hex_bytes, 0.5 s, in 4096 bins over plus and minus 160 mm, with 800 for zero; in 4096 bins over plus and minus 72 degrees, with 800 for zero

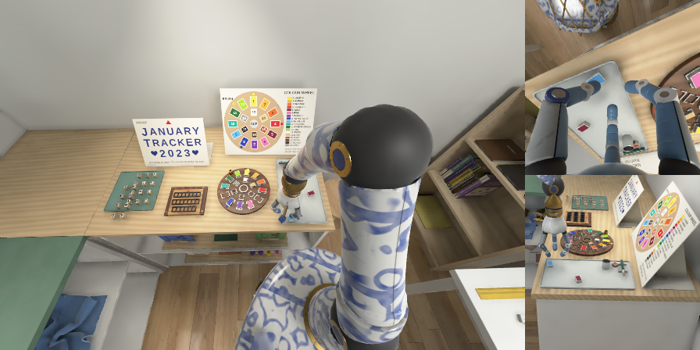R 92 692 316, -1 100 0, -63 -1 77, 41, tips 0 -28 147, 25 15 146, -24 14 147. Base. Camera 745, 0 82 57, 100 0 0

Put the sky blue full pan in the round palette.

7F07088B58067FE792B64800800800800800800800800800800800800
